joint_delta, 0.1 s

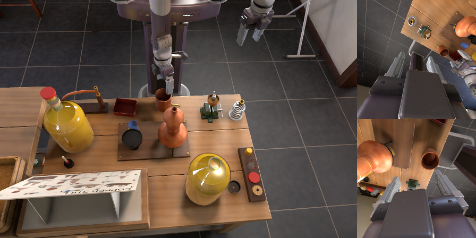R joints -29 31 43 102 5 -4 93, 346 -33 944, 11 6 -99, -93 -36 -12, 93. L joints 18 -1 21 119 0 41 0, 334 277 1178, -1 -1 -100, 31 -95 0, 61. Torso joints 865. Base. Camera 1039 -84 1813, -50 9 -86, 9 99 6

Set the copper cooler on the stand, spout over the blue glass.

R489559516466452488644500 L500500500500500501500500 B500500500
